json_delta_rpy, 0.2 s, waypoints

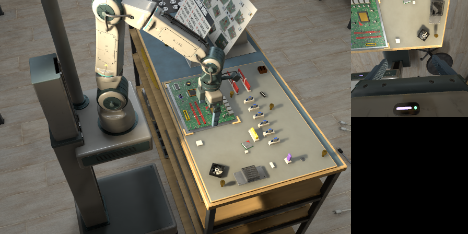R 363 -209 275, -2 -4 -100, 0 -100 4, 110. Base. Camera -25 -1017 1257, 20 63 -75, 95 -32 -1

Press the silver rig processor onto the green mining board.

{"arm": {"position": {"x": 65.2, "y": -2.0, "z": -53.5}, "rotation": {"roll": 2.2, "pitch": -1.2, "yaw": -0.1}}}
